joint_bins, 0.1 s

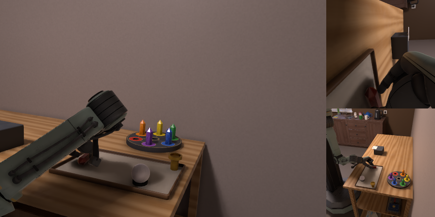R joints 14 5 116 60 -104 -121, 536 86 832, 64 32 -69, -44 90 2, 17, tips 19 31 148, 20 81 150, 8 53 89, -13 48 80. Torso joints 547. Base. Camera 104 -469 1098, 82 54 -16, 56 -83 7

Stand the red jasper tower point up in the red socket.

128 128 128 127 127 127 37 128 128 128 128 128 128 128 128 128 128 128 128 128 128 128 128
